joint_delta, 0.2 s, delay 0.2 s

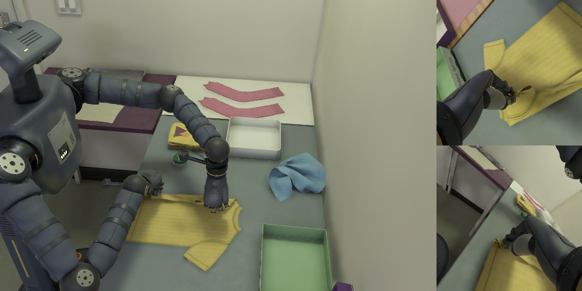R joints 49 32 -74 122 64 -50 -10, 337 66 32, 0 24 -97, 0 97 24, 0, tips 12 42 124, 22 49 125, 2 53 126, -13 47 122, -28 49 109. L joints 81 11 -86 68 86 -81 -34, 566 17 57, 1 47 -88, 0 88 47, 0, tips 16 -41 125, 23 -54 127, 5 -50 126, -12 -47 122, -28 -49 109. Torso joints 639. Base. Camera 686 -963 1042, -8 79 -60, 99 11 1

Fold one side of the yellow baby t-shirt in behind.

R481524503498522539461500t509541476i497477488m503487493r500500500l500501500 L492432471431474487507500t504458476i496526487m500512493r500499500l501499500 B500500500
